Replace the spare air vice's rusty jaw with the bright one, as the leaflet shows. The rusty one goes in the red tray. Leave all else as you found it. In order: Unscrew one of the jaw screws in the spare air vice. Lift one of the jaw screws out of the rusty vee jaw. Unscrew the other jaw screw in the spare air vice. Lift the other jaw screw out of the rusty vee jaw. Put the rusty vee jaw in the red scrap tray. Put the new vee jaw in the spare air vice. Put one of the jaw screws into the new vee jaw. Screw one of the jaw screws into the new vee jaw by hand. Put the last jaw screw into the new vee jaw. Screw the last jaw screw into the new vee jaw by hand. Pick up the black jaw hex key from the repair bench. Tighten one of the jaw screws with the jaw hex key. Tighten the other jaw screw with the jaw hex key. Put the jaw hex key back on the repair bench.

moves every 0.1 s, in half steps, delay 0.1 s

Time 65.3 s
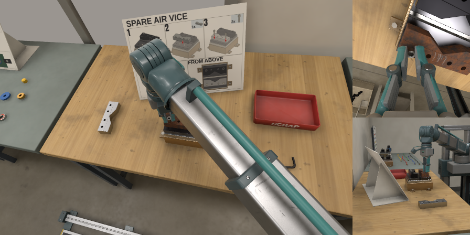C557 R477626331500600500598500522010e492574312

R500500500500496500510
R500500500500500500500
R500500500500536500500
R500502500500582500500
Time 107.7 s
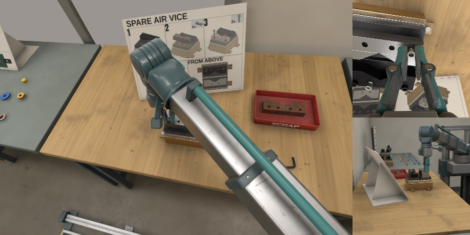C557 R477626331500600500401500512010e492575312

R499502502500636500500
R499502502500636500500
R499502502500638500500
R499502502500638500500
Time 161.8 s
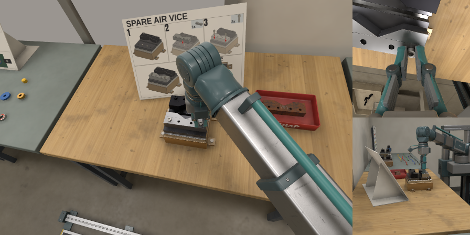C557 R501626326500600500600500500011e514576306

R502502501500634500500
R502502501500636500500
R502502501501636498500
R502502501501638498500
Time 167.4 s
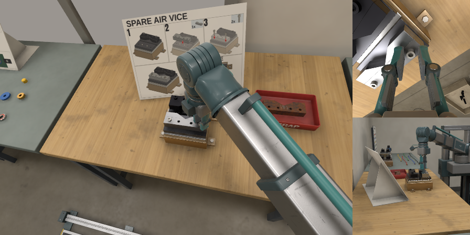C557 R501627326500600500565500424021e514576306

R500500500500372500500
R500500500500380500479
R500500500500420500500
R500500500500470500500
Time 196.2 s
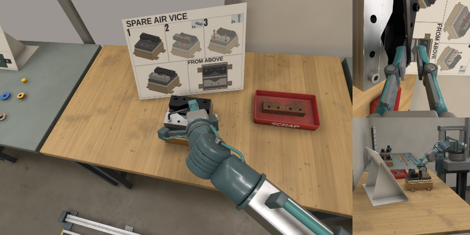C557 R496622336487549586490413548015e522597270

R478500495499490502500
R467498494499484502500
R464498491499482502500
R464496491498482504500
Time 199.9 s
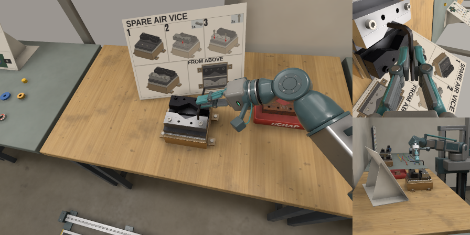C557 R504616336414547521455412511005e564593302

hold
R501504498500498500500
hold
hold
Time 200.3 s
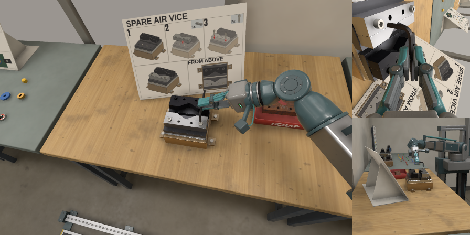C557 R504618336413546519455411509005e565595302

hold
R500504500
R503510499
R503512499
R503512499
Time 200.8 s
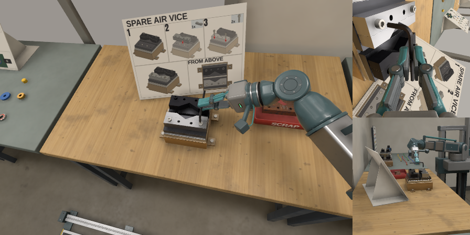C557 R504619336413546519455411509005e565596303

R500510500
R500510500
R500508500
R500508500
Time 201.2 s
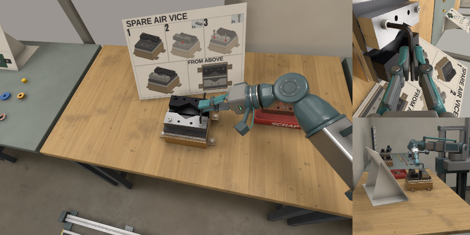C557 R505621336413546519455411510005e565598302

hold
hold
hold
R500500500500500500510
R500500500500500500509
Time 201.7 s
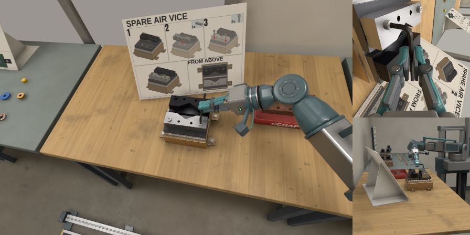C557 R505621336413546519455411509005e565598302

hold
hold
hold
hold
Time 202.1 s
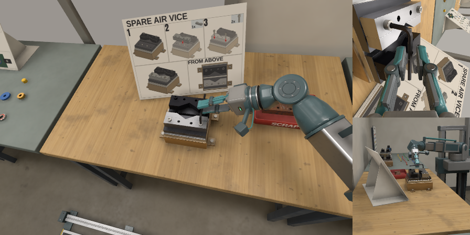C557 R505622336413546519455411509015e565598302

R499500506498500499500
R499502520
R500504531497498496500
R500504538498498495500
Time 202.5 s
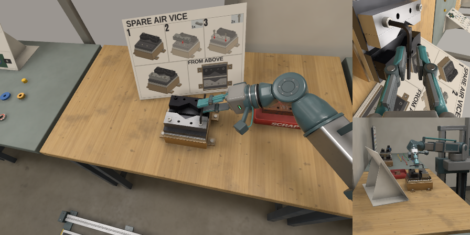C557 R505622337413546519455411510015e565598304

R499504540498498495500
R498504539498500495500
R499504533500498496500
R499502520
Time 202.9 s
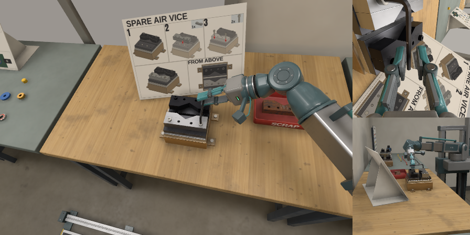C557 R505622344415549517452413511015e564597311

hold
hold
R500500500500502500485
hold
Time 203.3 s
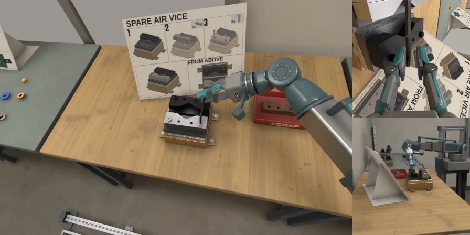C557 R505623346415550517451413510015e563597314

hold
hold
hold
hold
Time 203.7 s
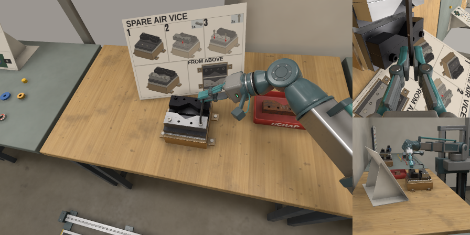C557 R505623346415550517451413510004e563597314

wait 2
R501500498500502500500
R505500498500508500500
R510500498500514500500
R513500497500518500500
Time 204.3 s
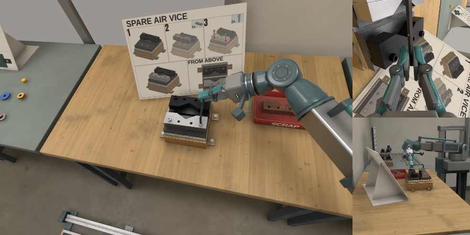C557 R505623346415550518451413511004e563597313

R513500496500520500500
R513500496500520500500
R513500496500520500500
R513500496497520501500
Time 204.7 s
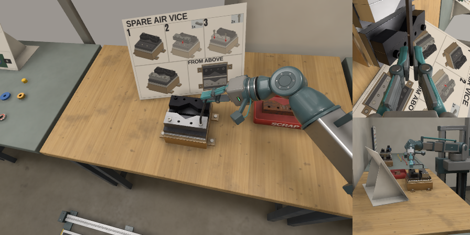C557 R507623345418550528453413516004e564597307

R514500494497520501500
R514500494497522501500
R515502492497522501500
R515502492497522501500
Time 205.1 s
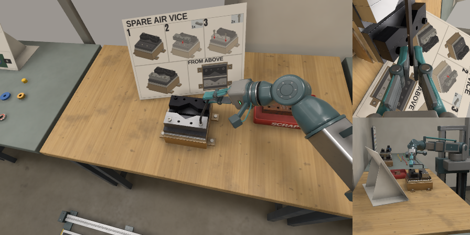C557 R509622345422550537455413521004e565597301

R515502492497520501500
R515502492497520501500
R515502492497520501500
R515502492497522501500
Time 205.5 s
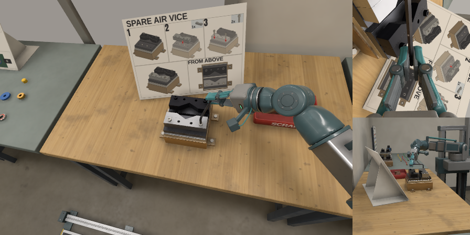C557 R511622344427550546458413526004e564597295

R514502489497522501500
R514502489497522501500
R514502489497522501500
R514502489496522503500
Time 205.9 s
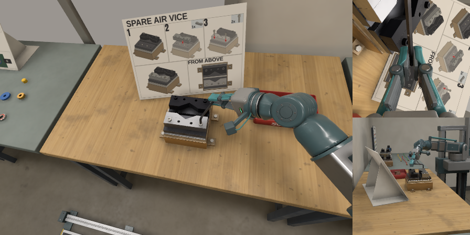C557 R513622342433550555461413530004e563597289

R514502489496522503500
R515502488496522503500
R514502487496522503500
R514502487496522503500
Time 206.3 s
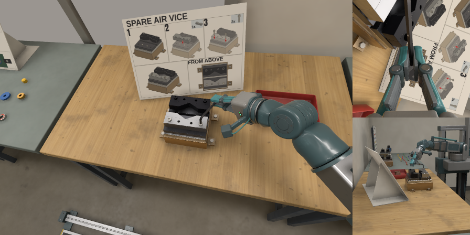C557 R515622341440549563465413535004e562597284

R514502487495522502500
R514502487495522502500
R514504485496522503500
R513504484496522503500
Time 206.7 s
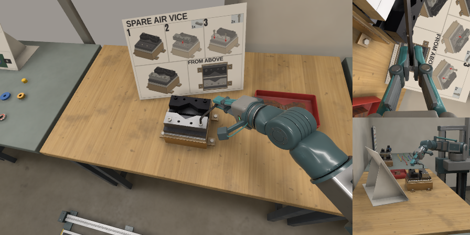C557 R516622339449550570469413539004e559597278

R513504484496522503500
R513504484496522503500
R514504482496522503500
R512504481496522503500
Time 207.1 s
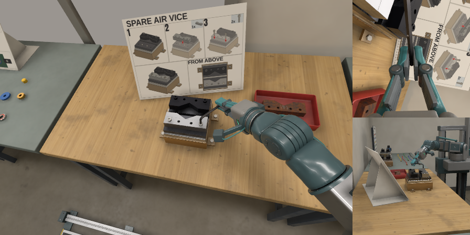C557 R518622337457549576474413542004e556597273

R512504481495522504500
R512504481495522504500
R512504481495522504500
R511504479496522503500
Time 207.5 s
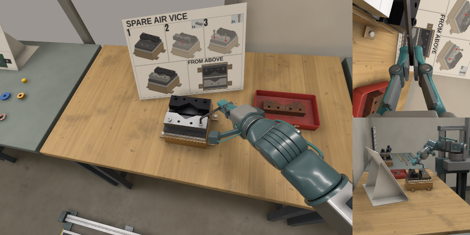C557 R519622336465549580479413544005e554597270

R511504479496524503500
R511504479495524504500
R509504478495524504500
R509504478495522504500
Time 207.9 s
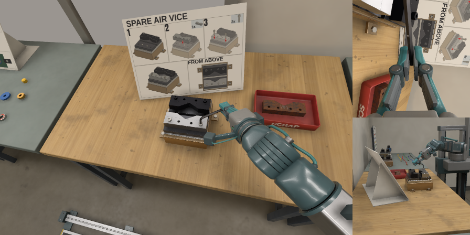C557 R520622333475549583484413546005e550598267

R509504478495522504500
R507504477495522504500
R507504477495524504500
R506504476497524505500
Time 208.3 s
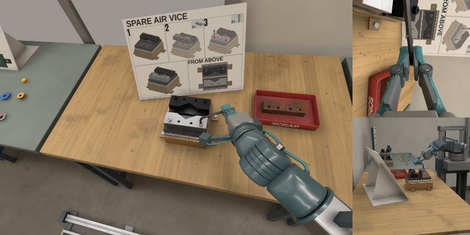C557 R521622331484549586490413548005e546597264

R506504476498524504500
R506504476498524504500
R504504475497524505500
R504504475497524505500
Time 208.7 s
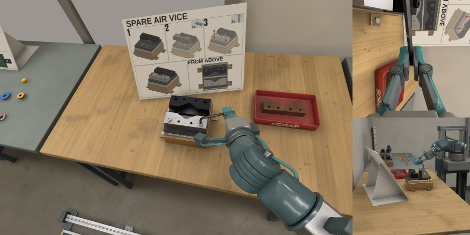C557 R521622329496549587496413549005e540597261

R504504475497524505500
R502504474497524505500
R502504474497524505500
R500504473497524505500
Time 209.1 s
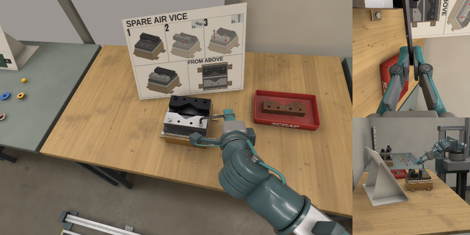C557 R521622327505549587501413549005e536597260

R500498500500496500500
hold
hold
hold
